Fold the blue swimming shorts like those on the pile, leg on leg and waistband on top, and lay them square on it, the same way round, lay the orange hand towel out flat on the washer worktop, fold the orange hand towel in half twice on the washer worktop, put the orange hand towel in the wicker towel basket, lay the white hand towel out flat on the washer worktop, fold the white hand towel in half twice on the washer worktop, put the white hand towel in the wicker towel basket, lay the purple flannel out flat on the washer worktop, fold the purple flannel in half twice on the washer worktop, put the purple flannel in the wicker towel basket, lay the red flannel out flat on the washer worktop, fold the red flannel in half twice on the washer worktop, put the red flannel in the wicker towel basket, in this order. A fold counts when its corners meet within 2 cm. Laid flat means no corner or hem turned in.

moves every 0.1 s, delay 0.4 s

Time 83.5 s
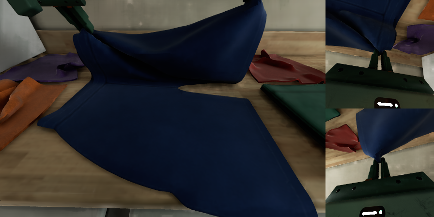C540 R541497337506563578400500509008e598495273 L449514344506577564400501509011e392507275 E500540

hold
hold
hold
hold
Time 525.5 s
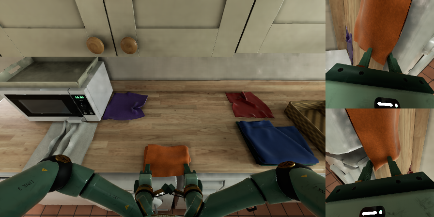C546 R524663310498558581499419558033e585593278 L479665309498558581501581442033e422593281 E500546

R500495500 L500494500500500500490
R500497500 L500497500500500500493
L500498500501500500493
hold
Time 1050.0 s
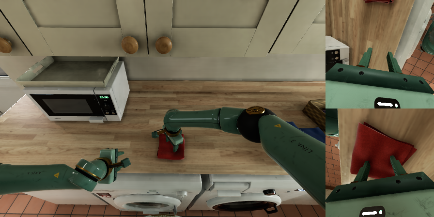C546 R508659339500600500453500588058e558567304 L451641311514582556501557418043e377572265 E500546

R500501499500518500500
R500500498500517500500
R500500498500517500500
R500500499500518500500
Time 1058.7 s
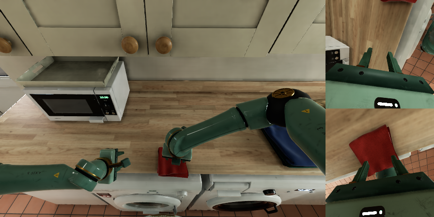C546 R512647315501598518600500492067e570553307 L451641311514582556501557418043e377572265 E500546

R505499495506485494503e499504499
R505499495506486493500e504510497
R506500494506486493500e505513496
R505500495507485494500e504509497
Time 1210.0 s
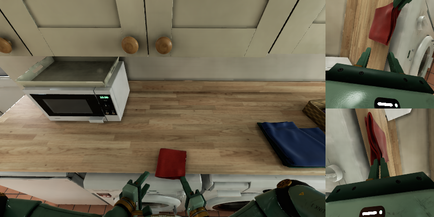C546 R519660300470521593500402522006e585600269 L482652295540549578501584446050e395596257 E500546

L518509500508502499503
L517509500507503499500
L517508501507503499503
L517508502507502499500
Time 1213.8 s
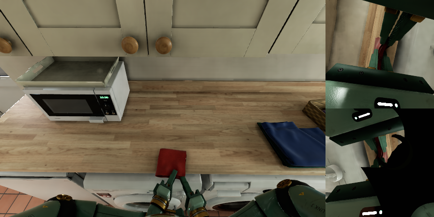C546 R519660300469521593500402522006e584600269 L511660305547517587500598481011e428608259 E500546

hold
hold
hold
L500500500
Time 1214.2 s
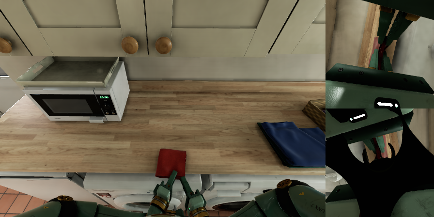C546 R519659300470521593500402522006e585600269 L511661305547517587500598481010e428608258 E500546

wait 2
R500497500501500500514
R500495500500500500519
R501495497
R502496494499499500503
R504497492498499501500
R506497492497498501500
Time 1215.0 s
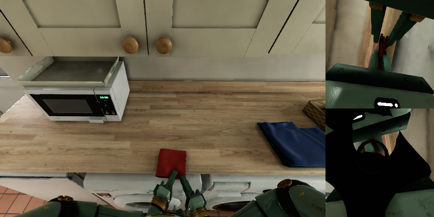C546 R519659300470521593500402522025e585599269 L511661305547517587500598481010e428608258 E500546

R506497492495496501500
R506497493494495501500e515490503
R507497494494495501500e517489501
R507496495495495502500e517489502
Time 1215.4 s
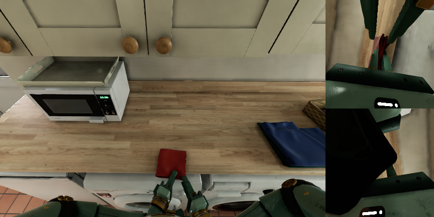C546 R521657297468524592501403525028e588598269 L511661305547517587500598481010e428608258 E500546

R507496496495495502500e516488503
R507496497496495502500e515488502
R508496500496495502500e514487502
R508497501496495502500e514487503
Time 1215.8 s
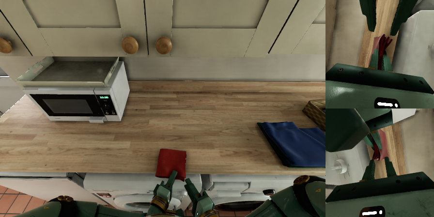C546 R524655294461530587500406533028e595593270 L511661305547517587500598481010e428608258 E500546

R508496503496495502500e514486503
R507496504496495502500e513486503
R507497505497496501500e512487502
R506497504497497501500e510489500
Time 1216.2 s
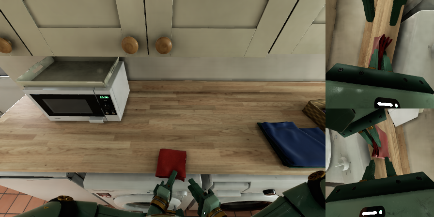C546 R527654294454535582500408539028e601588271 L511661305547517587500598481010e428608258 E500546

R505497503498497501500e509491499
R504498503499498501500e507494498
hold
hold
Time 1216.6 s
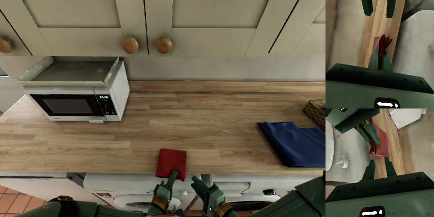C546 R530652296448538577500410544028e606582272 L511661305547517587500598481010e428608258 E500546

hold
L500495500497500500500
L500490501495500500500
L499485503493500500500e486493511
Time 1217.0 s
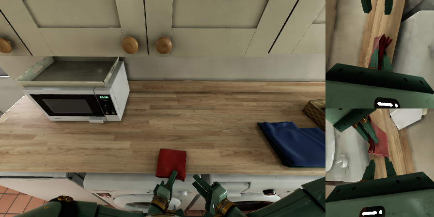C546 R531652297447538576500411545028e608581271 L511661305547517587500598481010e428608258 E500546

L499482505492500500500
L499482506491500500500
L500481507491500500500
L500482508491500500500
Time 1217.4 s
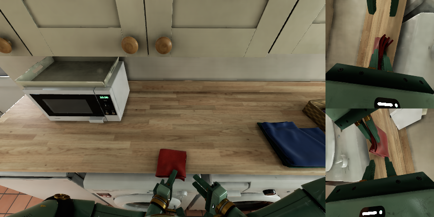C546 R531652297447538576500411545028e608581272 L511658306547522586500597475010e424607261 E500546

L499482509491500500500
L499483510490500499500
L499483511490500500500
L499484511491500500500e494488517
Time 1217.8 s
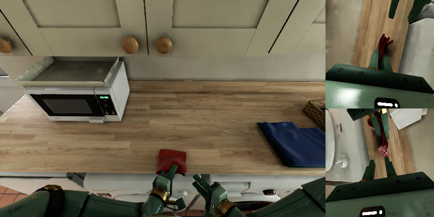C546 R531652297447538576500411545028e608581272 L511650309546533582500593462010e419603265 E500546

L499485512491500500500
L499485513492500500500
L499485513492500500500
L499485514492500500500
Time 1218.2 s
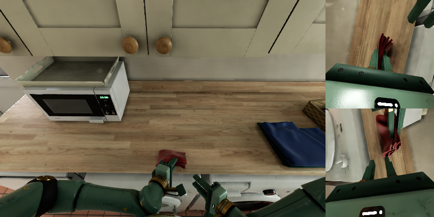C546 R531652297447538576500411545028e608581272 L510643313547544577501587450010e415599271 E500546

L499486515493500500500
L499487515493500500500
L499487516492500500500
L499488517492501500500
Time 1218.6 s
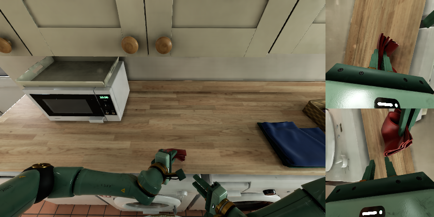C546 R531652297447538576500411545028e608581272 L510636319547552571501580441010e413594277 E500546

L499489517493500500500
L498490517493500500500e499482516
L499490518494500500500e500481516
L499491519494500500500
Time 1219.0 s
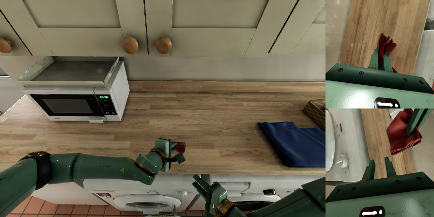C546 R531652297447538576500411545028e608581271 L509631326547559565501574433010e412588283 E500546

L499492519493500500500
L498494519493500500500
L498495519494500500500
L499498519495500500500
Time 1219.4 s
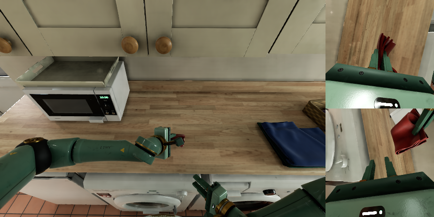C546 R531652297447538576500411545028e608581271 L508627334547565560501568426010e412581289 E500546

L499500519496500500500
L499502517497500500500
L499503514497500500500
L499503511
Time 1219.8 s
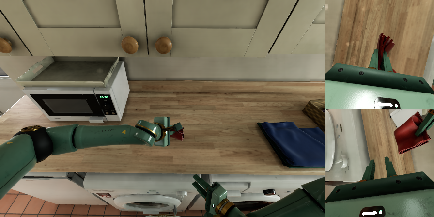C546 R531652297447538576500411545028e608581271 L508625342547569555501561421010e413575294 E500546

L499503508498500500500
hold
hold
hold
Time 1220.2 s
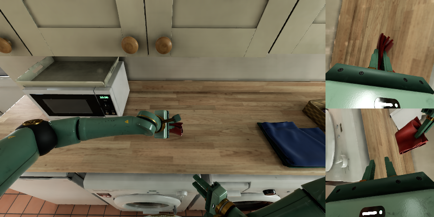C546 R531652296447538576500411545028e608581271 L507627349547571552501559419010e415572296 E500546

hold
hold
hold
hold
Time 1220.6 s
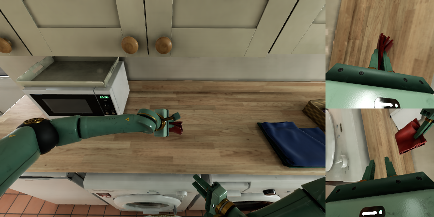C546 R531652297447538576500411545028e608581271 L507627350547572552501558419010e416572296 E500546

L500504499500500500500
L500509499501500500500
L500513499502500500500
L500514497503500500500
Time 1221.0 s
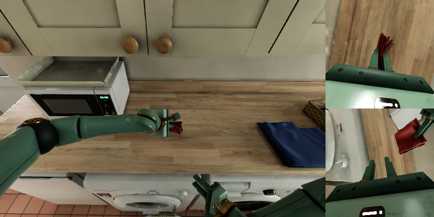C546 R531652297447538576500411545028e608581271 L507627350547572552501558419010e416572296 E500546

L499514496504500500500
L500513495504500500500
L500511494505500500500
L500510492506500500500
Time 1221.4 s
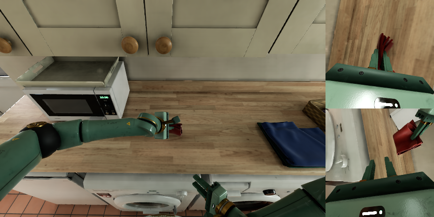C546 R531652296447538576500411545028e608581271 L507632350547570554501561421010e416576294 E500546

L499509489507500500500
L499509487508500500500
L500509487508500500500
L500508488508500499500
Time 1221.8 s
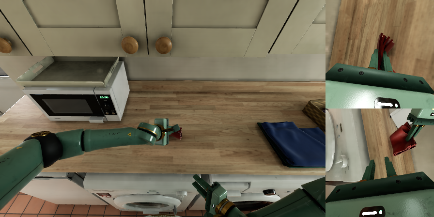C546 R531652296447538576500411545028e608581271 L507637347547566559501566425010e416582290 E500546

L500508488508500500500e499515485
L499509488508500500500e500514485
L500508488508500500500e501514484
L499508488508500500500e501514483
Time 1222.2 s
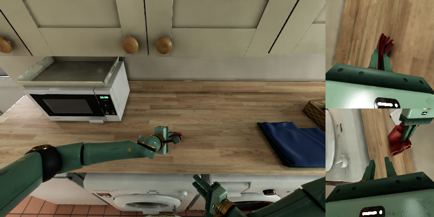C546 R531652297447538576500411545028e608581271 L507641342547559566501574433010e416589283 E500546

L500509488509500500500e502514483
L500509488509499500500e502514483
L500508488508499500500
L500508488508500500500
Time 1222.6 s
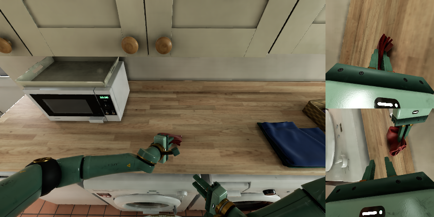C546 R531652297447538576500411545028e608581271 L507645337547552572500581441010e416595277 E500546

L500508488509500500500
L500509488509500500500
L499509489509500500500
L499508490509500500500
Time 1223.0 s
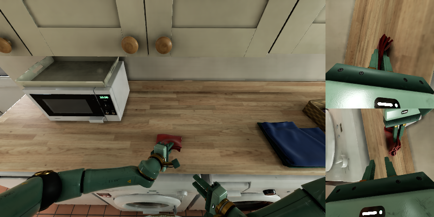C546 R531652297447538576500411545028e608581271 L507649332547543577500587451010e417600270 E500546

L499508491509500500500
L500509491509500500500
L500509492509500500500
L500509492509500500500
